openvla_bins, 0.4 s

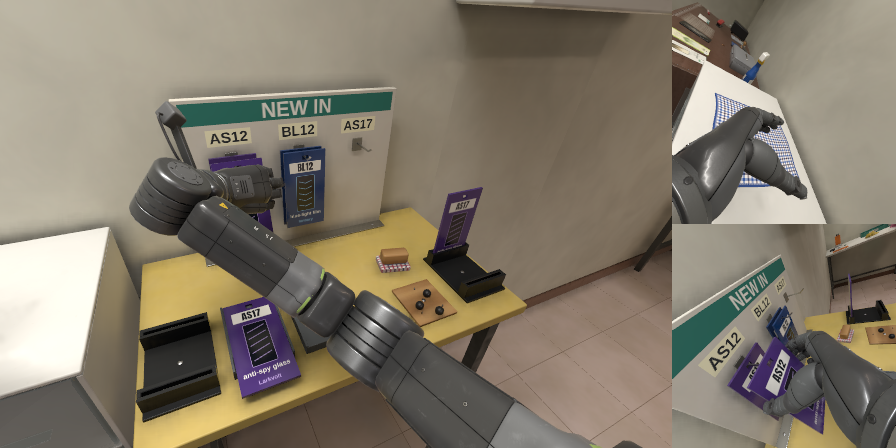R -175 -73 608, -37 -2 93, 91 -21 36, 85, tips 15 -3 124, 20 96 125, 4 97 125, -13 97 122, -28 93 108. L -525 58 381, -40 -37 84, 92 -20 35, 96, tips 15 12 123, 21 -105 124, 4 -106 126, -13 -107 122, -28 -105 102. Base. Head -24 29. Camera 500, 4 -83 -56

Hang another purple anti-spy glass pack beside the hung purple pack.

123 127 143 142 125 133 185 128 128 128 128 128 128 128 128 128 128 128 128 128 128 128 128 128 128 128 128 128 254 128 128 128 128 128 128 128 128 128 128 128 128 128 128 128 128 128 128 128 128
